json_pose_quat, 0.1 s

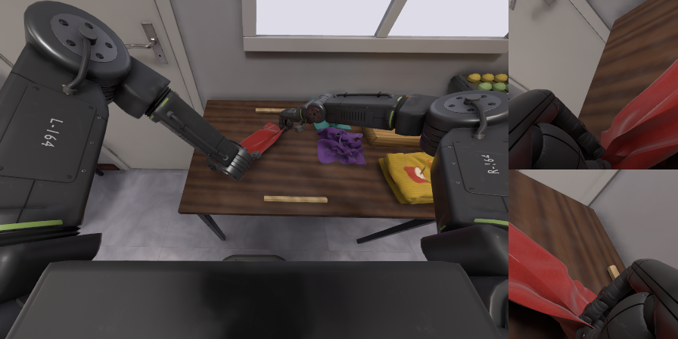R 635 -119 829, 9 7 -99, 75 66 12, 0, tips 13 30 104, 17 42 105, 3 43 106, -11 38 102, -24 40 92. L 453 111 829, 9 8 -99, -77 -63 -12, 0, tips 12 -30 104, 14 -42 105, 3 -42 105, -11 -39 102, -23 -39 92. Base. Head 0 58. Camera 124 -1 1333, 53 0 -85, 0 -100 0
{"right": {"position": [0.635, -0.119, 0.829], "rotation": [0.026, 0.411, 0.910, 0.052], "gripper": 0.000, "thumb": [0.013, 0.030, 0.104], "index": [0.017, 0.042, 0.105], "middle": [0.003, 0.043, 0.106], "ring": [-0.011, 0.038, 0.102], "little": [-0.024, 0.040, 0.092]}, "left": {"position": [0.453, 0.111, 0.829], "rotation": [0.057, -0.901, 0.429, -0.024], "gripper": 0.000, "thumb": [0.012, -0.030, 0.104], "index": [0.014, -0.042, 0.105], "middle": [0.003, -0.042, 0.105], "ring": [-0.011, -0.039, 0.102], "little": [-0.023, -0.039, 0.092]}, "base": [0.000, 0.000, 0.000], "head": [0.002, 1.011]}

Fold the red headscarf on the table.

{"right": {"position": [0.617, -0.133, 0.805], "rotation": [0.013, 0.412, 0.911, 0.027], "thumb": [0.015, 0.048, 0.097], "index": [0.016, 0.032, 0.101], "middle": [0.004, 0.038, 0.103], "ring": [-0.011, 0.039, 0.102]}, "left": {"position": [0.435, 0.097, 0.806], "rotation": [0.031, -0.903, 0.429, -0.011], "thumb": [0.015, -0.048, 0.098], "index": [0.017, -0.031, 0.101], "middle": [0.004, -0.036, 0.103]}, "head": [0.003, 1.010]}
